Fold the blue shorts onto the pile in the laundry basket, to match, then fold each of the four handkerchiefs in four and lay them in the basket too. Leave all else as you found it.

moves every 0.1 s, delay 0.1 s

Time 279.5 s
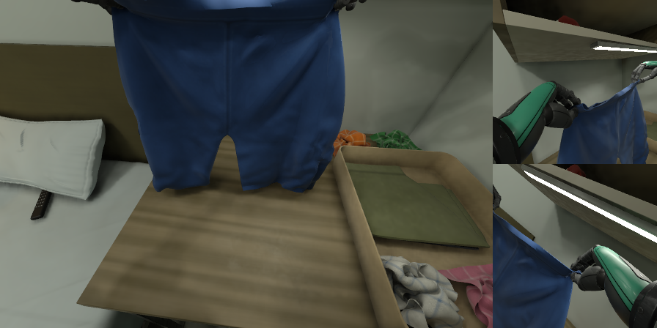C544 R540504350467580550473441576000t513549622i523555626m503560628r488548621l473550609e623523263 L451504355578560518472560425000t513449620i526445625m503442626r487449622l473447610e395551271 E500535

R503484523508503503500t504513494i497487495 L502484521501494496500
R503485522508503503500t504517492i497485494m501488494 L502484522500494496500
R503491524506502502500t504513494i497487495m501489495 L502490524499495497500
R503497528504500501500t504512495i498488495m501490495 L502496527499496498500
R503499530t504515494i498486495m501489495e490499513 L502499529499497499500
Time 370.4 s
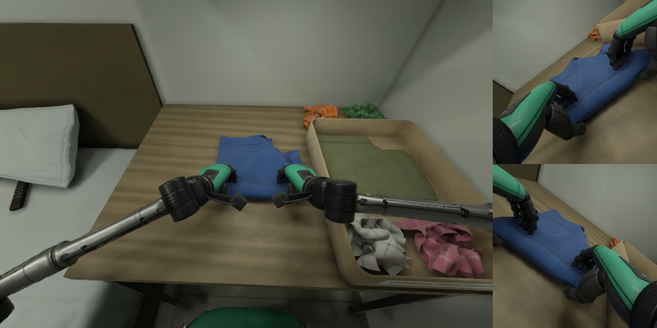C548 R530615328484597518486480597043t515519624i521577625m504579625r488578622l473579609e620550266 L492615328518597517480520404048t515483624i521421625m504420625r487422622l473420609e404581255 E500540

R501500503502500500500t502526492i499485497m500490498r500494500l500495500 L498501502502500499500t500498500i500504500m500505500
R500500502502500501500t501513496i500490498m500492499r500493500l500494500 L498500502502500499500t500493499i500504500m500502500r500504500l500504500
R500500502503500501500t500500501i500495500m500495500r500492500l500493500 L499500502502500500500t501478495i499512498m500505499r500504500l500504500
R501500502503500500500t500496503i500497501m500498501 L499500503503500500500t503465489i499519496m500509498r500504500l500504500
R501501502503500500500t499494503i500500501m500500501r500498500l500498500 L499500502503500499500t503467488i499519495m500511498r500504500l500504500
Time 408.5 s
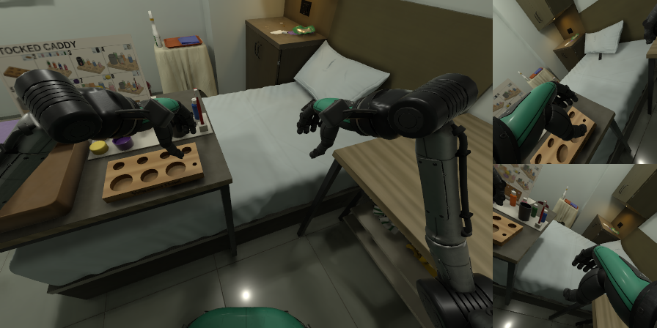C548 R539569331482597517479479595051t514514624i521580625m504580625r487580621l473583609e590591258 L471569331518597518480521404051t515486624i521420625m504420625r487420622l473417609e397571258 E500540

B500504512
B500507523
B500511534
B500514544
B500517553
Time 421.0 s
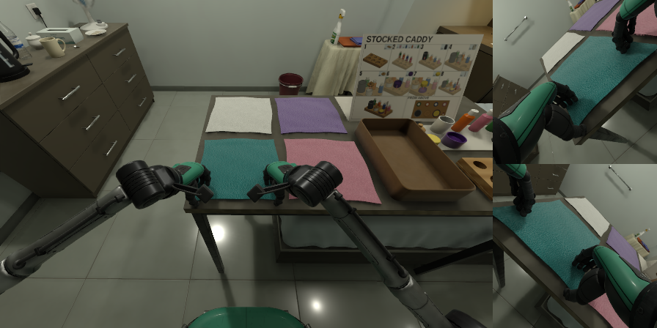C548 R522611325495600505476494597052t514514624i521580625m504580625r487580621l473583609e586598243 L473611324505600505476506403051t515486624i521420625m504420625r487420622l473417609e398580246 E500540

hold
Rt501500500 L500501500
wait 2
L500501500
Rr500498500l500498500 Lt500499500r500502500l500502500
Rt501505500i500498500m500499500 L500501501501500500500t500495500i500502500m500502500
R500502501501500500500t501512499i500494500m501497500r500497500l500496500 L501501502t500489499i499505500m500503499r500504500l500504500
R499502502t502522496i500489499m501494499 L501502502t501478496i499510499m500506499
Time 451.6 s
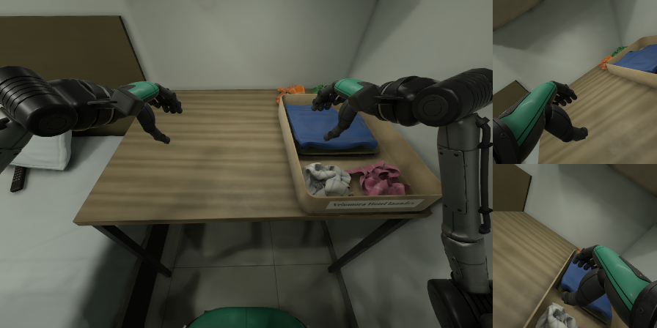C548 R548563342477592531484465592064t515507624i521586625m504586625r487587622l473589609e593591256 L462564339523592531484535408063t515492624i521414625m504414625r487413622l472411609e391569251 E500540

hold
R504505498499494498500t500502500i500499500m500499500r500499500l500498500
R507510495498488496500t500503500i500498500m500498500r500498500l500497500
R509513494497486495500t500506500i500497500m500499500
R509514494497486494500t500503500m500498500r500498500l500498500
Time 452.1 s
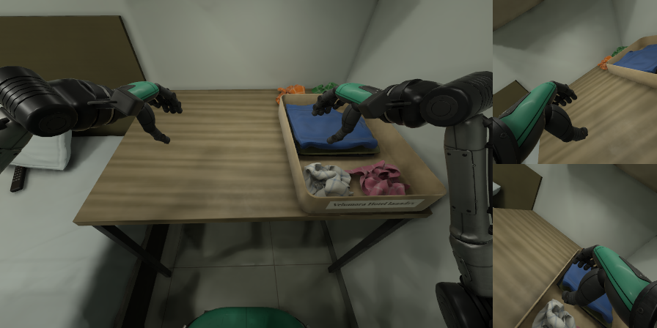C548 R549566340478594527472468591061t515509624i521585625m504585625r487586622l473587609e595590255 L462564339523592531484535408063t515492624i521414625m504414625r487413622l472411609e391569251 E500540

R509514495497486494500t500505500i500498500r500498500
R509513495497486495500t500510500i500495500m500496500r500497500l500498500
R508513494497486495500t500501500i500499500m501500500l500498500
R508514494497485495500t500506500i500496500m500498500r500497500l500497500
R509513494497485495500t500497500i500499500m500498500
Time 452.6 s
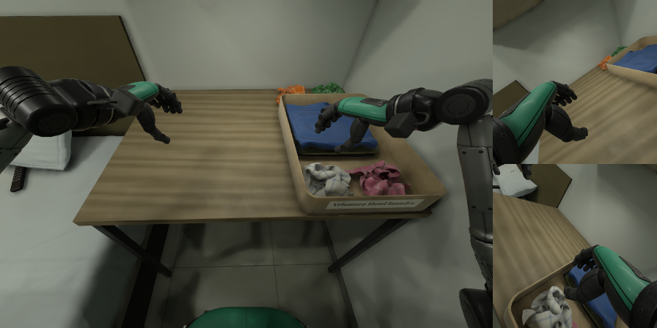C548 R554574337482597517447476581051t515516624i521581625m504583625r487582622l473584609e600588252 L462564339523592531484535408063t515492624i521414625m504414625r487413622l472411609e391569251 E500540

R509513495497486494500t500499500i500497500r500497500l500498500
R508513495497486494500t500501500i500499500m500499500
R508513494497486495500t500507500i500496500m500499500r500497500l500497500
R509514494497486495500t500500501i500499500
R509514494497486494500t500506500i500496500m500497500r500497500l500497500
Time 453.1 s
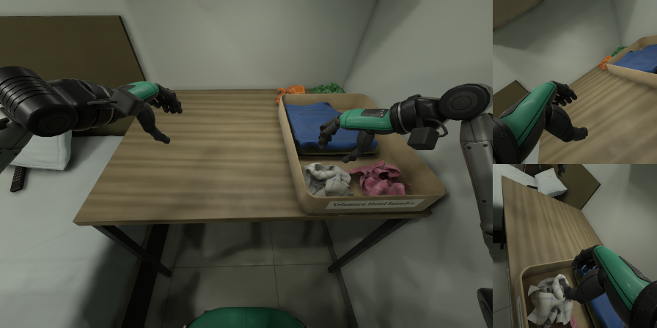C548 R559581334489599508425486565044t515519624i521577625m504580625r487578622l473580609e604585251 L462564339523592531484535408063t515492624i521414625m504414625r487413622l472411609e391569251 E500540

R508513494497486494500t500498500i500499500m500498500
R508513494497486495500t500501500i500497500m500495500r500497500l500498500
R508514494497486495500t500502500m500499500
R508514495497487495500t500508499i500496500m500499500
R506517496498492496500t500501500i500499500
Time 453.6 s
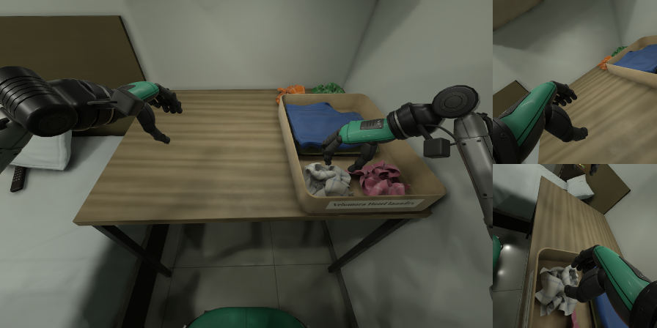C548 R563589331498600501410498544039t515521625i521574625m504576625r487575622l473577609e607582252 L462564339523592531484535408063t515492624i521414625m504414625r487413622l472411609e391569251 E500540

R503520497t500497500i500501500m500498500
R502522498
R503521499t500497500i500501500m500498500e496508491
R503521498
R502522498
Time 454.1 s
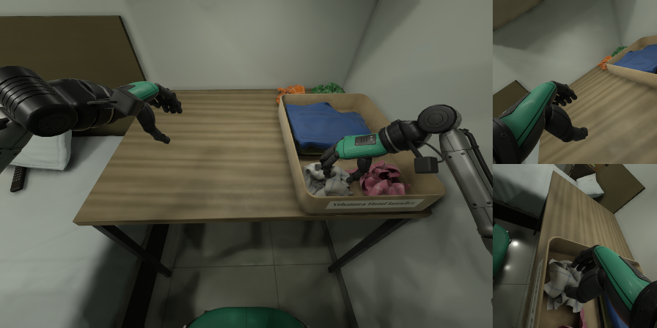C548 R565600330500600500408500540040t515520624i521574625m504575625r487575622l473577609e607583249 L462564339523592531484535408063t515492624i521414625m504414625r487413622l472411609e391568251 E500540

R502522498
R502520498500499500500
R502512499
hold
R500500500
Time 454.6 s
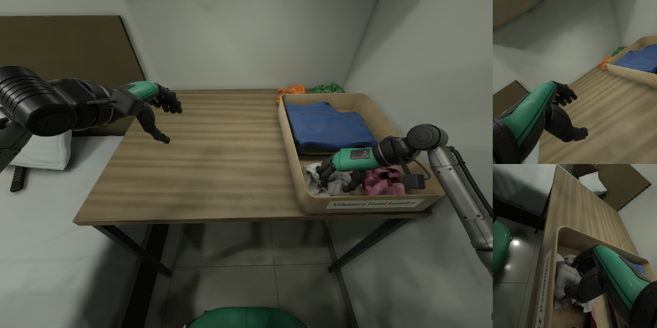C548 R566609329500600500408500539040t515519624i521574625m504574625r487575622l473577609e606586245 L462564339523592531484535408063t515492624i521414625m504414625r487413622l472411609e391568251 E500540

hold
hold
Rt500504500i500496500m500496500r500496500l500496500
Rt500505500i500495500m500495500r500495500l500495500
Ri500495500m500495500r500495500
Rt500504500i500495500m500495500r500495500l500495500
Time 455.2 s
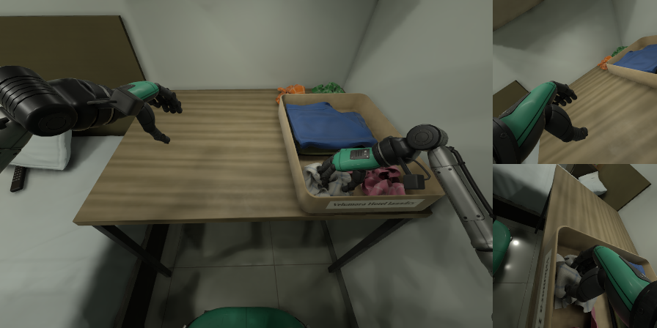C548 R566609329500600500408500539032t515523624i521570625m504571625r487571622l473573609e606586245 L462564339523592531484535408063t515492624i521414625m504414625r487413622l472411609e391568251 E500540

Rt500504500i500495500m500495500r500495500l500495500
Rt500504500i500495500m500495500r500495500
Rt500504500i500495500m500495500r500495500l500495500
Rt500504500i500495500m500495500r500495500l500495500
Rt500505500i500495500m500495500r500495500
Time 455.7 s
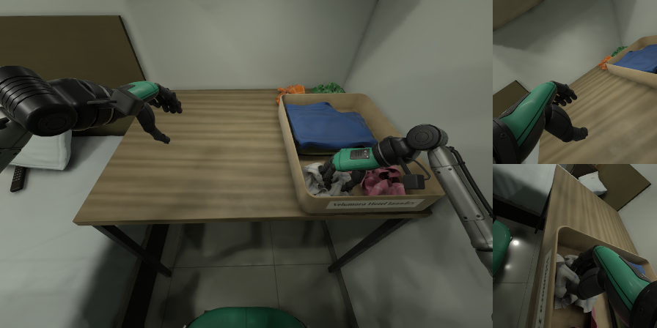C548 R566609329500600500408500539020t515528624i521563625m504563625r487563622l473567609e607586245 L462564339523592531484535408063t515492624i521414625m504414625r487413622l472411609e391568251 E500540

Rt500505500i500495500m500495500r500495500l500495500
Rt500505500i500495500m500495500r500495500l499495500
Rt500505500i500494500m500495500r500495500
Rt499505500i500494500m500495500r500494500l500495500
Rt499505500i500494500m500495500r500494500l500495500
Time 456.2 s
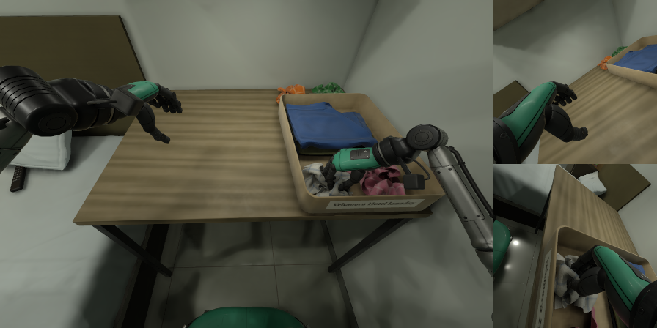C548 R566609329500600500408500539005t516535625i521555626m504556625r487556622l472559609e607586245 L462564339523592531484535408063t515492624i521414625m504414625r487413622l472411609e391568251 E500540

Rt500505500i500494499m500495500r500494500l500495500
Rt500506500i500494499m500494500r500494500l500495500
Rt500507499m500494499l500495500
Rt500509499l500495500
Rt501515495i499492497m500496498
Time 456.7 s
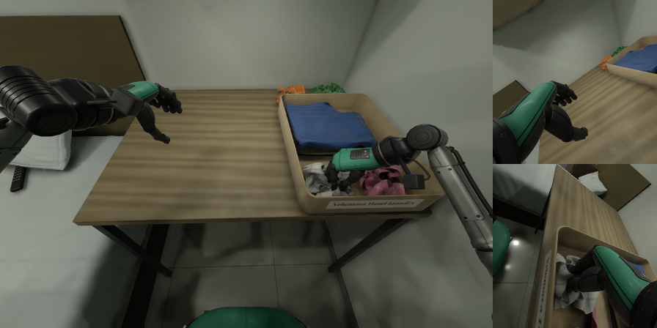C548 R566609329500600500408500539000t515537626i522550626m504549626r487548622l472552609e607586245 L462564339523592531484535408063t515492624i521414625m504414625r487413622l472411609e391568251 E500540

Rt503530488i498485494m501492496
Rt505542477i497478489m501488493
Rt506543477i497477489
hold
hold
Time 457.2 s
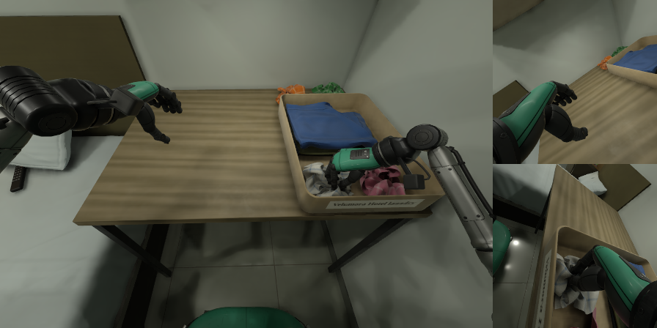C548 R566609329500600500408500539000t516539626i522549625m507550626r487547622l472549609e607586245 L462564339523592531484535408063t515492624i521414625m504414625r487413622l472411609e391568251 E500540

Ri496478489
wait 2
R499487501
R498475502
R498469502
R498469501
R498469502
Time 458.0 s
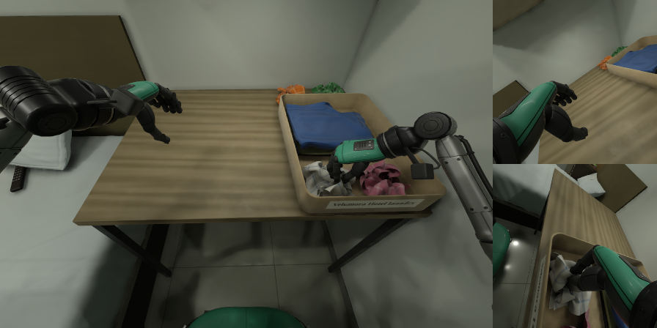C548 R566601329500600500408500539000t516539626i522549625m508550626r487547622l472549609e607584248 L462564339523592531484535408063t515492624i521414625m504414625r487413622l472411609e391568251 E500540

R498469502
R498469502
R498469502
R498469502
R498471502e508483512
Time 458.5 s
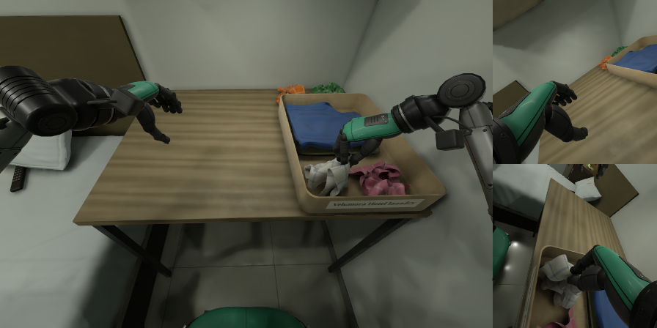C548 R565584330500600500408500539000t516539626i522549625m508550626r487547622l472549609e608579256 L462564339523592531484535408063t515492624i521414625m504414625r487413622l472411609e391568251 E500540

R499482501e509486505
R500493500
hold
hold
hold
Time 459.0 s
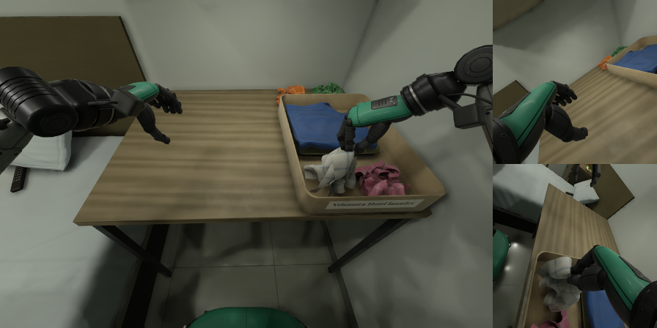C548 R564577331500600500408500539000t516539626i522549625m508550626r487547622l472549609e611574259 L462564339523592531484535408063t515492624i521414625m504414625r487413622l472411609e391569251 E500540

hold
hold
hold
hold
hold
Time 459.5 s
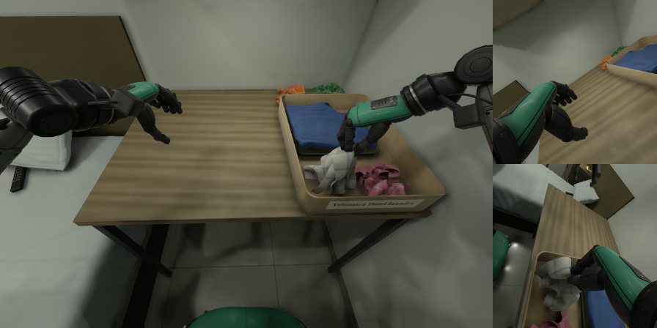C548 R564577331500600500408500539000t516539626i522549625m508550626r487547622l472549609e611574259 L462564339523592531484535408063t515492624i521414625m504414625r487413622l472411609e391569251 E500540

hold
hold
hold
hold
hold
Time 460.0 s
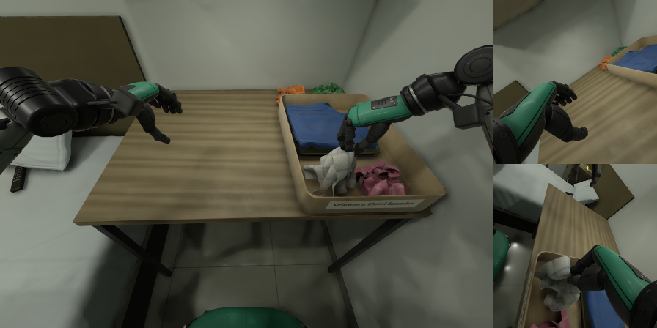C548 R564577331500600500408500539000t516539626i522549625m508550626r487547622l472549609e611574259 L462564339523592531484535408063t515492624i521414625m504414625r487413622l472411609e391569251 E500540

hold
hold
hold
hold
R499486501501502502500 L497500500498500496500
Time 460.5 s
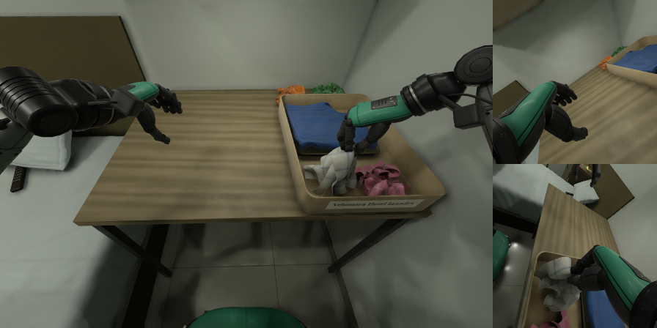C548 R564577331500600500408500539000t516539626i522549625m508550626r487547622l472549609e611574259 L462564339523592531484535408063t515492624i521414625m504414625r487413622l472411609e391569251 E500540

R498472502502503504500 L494501501496500491500t500499500i500501500r500501500l500501500
R498465502502502504500e502488511 L492502501495501489500m500501500
R498466503502502504500e508482509 L492503501495501489500t500498500i500502500m500502500r500502500l500502500
R498466503502503505500e508482508 L492502501494501489500t500495500i500503500m500501500l500501500
R498466502502503505500 L493502502494501489500t500498500i500502500m500502500l500501500
